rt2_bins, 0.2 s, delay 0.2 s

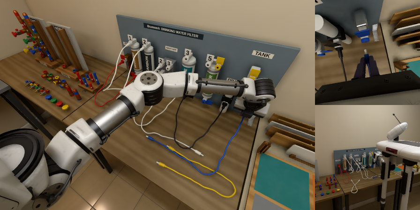R 872 -366 139, 39 -1 -92, 1 -100 1, 12. Base. Camera 294 -296 684, 57 39 -72, 54 -84 -4

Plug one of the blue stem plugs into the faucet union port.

0 134 127 128 128 128 128 255 128 128 128
